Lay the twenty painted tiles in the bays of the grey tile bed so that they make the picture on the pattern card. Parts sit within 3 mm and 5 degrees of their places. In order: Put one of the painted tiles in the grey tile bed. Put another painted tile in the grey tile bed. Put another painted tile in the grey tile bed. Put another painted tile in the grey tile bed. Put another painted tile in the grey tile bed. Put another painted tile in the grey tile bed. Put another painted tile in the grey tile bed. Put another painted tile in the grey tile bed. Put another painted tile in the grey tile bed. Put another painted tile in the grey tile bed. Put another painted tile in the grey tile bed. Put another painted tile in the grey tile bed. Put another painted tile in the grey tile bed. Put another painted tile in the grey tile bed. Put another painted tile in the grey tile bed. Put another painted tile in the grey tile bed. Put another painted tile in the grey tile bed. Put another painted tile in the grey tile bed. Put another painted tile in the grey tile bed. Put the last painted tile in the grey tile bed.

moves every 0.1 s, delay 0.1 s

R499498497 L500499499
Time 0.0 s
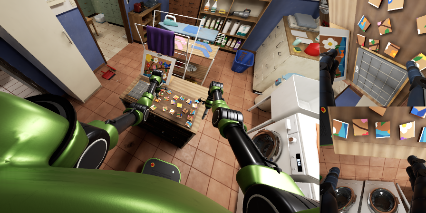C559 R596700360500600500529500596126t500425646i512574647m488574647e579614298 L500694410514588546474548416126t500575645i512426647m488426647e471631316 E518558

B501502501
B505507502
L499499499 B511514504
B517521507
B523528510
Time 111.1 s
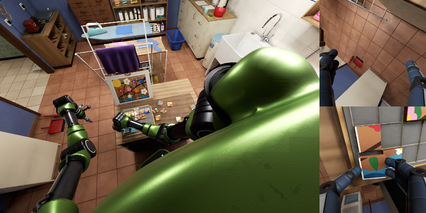C562 R428729313520598506595479523043t500470645i512531646m488531646e512650283 L353693334471588538553548430126t500575645i512426647m488426647e413630256 E463561

hold
hold
hold
R500506500500500499500
R500512500500500498500
R500514500
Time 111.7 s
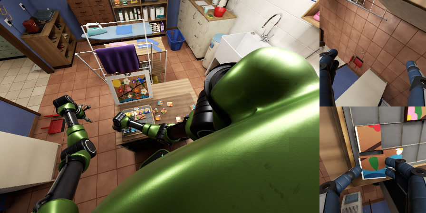C562 R428729313520598505595479523043t500470645i512531646m488531646e512650283 L353693334471588538553548430126t500575645i512426647m488426647e412630256 E463561

R501511500
R501506500
hold
R501500499
hold
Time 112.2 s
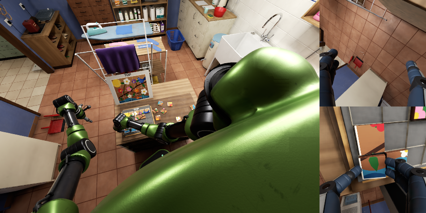C562 R427733313522597505595478523043t500470645i512531646m488531646e509649284 L353693334471588538553548430126t500575645i512426647m488426647e412630256 E463561

hold
Rt500504499i500496499m500496499
Rt500499500i500499500m500499500
Rt500498500i500501500m500501500
R501498500t500497500i500503500m500503500
R501492500t500496500i500504500m500504500
R502485501t500491500i500508500m500508500
R508482507500501500500t500491500i500508500m500508500
R517484515500503501500
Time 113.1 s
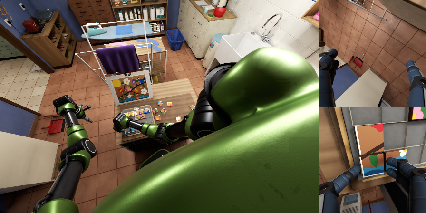C562 R427731313521598505595478523054t500465645i512535647m488535646e510649283 L353693334471588538553548430126t500575645i512426647m488426647e413630256 E463561

R529489527500505502500
R540493537499507503500
R547496545499509504500
R552498549500510504500
R553499551500510504500
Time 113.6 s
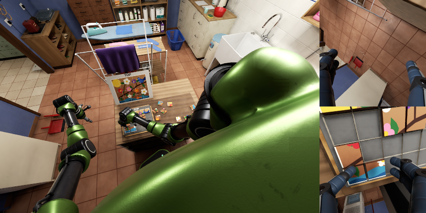C562 R438727324519598503597481517066t500458645i512541647m488541646e519652283 L353693334471588538553548430126t500575645i512426647m488426647e412630256 E463561

R554499551500510504500
R553499552500510504500
R554500551500510504500
R553499551501510504500
R553499551501510504500
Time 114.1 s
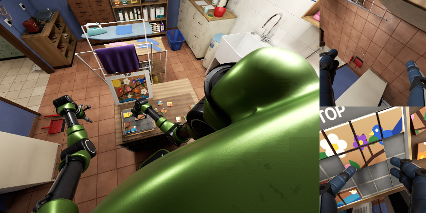C562 R459727346512599500599488503066t500458645i512541647m488541646e528653284 L353693334471588538553548430126t500575645i512426647m488426647e412630256 E463561

R553499551501510504500
R553499551501510504500
R553500551501510504500
R553502551501510504500
R552506549501510503500
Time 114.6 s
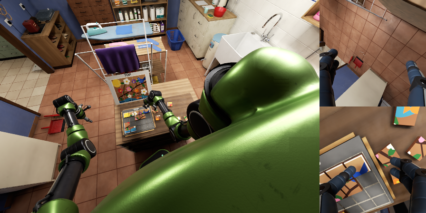C562 R480727367506600499599494488066t500458645i512541647m488541646e531653289 L353693334471588538553548430126t500575645i512426647m488426647e412630256 E463561

R549509546502509503500
R541514539502508503500
R532517530501506502500
R520514518501504501500
hold
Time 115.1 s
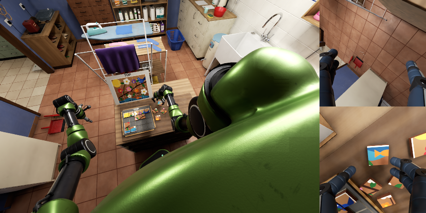C562 R499731385500600500597500476066t500458645i512541647m488541646e533650300 L353693334471588538553548430126t500575645i512426647m488426647e412630256 E463561

hold
hold
hold
hold
hold
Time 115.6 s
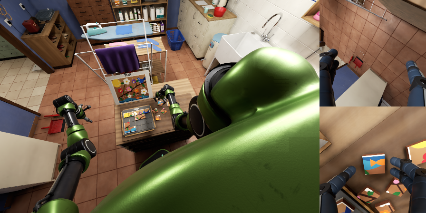C562 R501734388500600500597500474066t500458645i512541647m488541646e533649303 L353693334471588538553548430126t500575645i512426647m488426647e412630256 E463561

R499499499
hold
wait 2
R501500497
R503502495500500501500
R503509494
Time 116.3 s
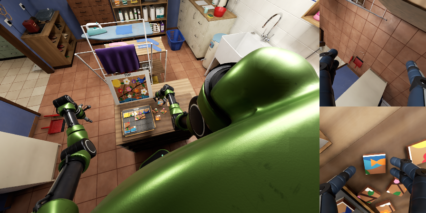C562 R501734388500600500597500474066t500458645i512541647m488541646e533649302 L353693334471588538553548430126t500575645i512426647m488426647e412630256 E463561

R502514496
R501515498
R500511499
R500506499
hold
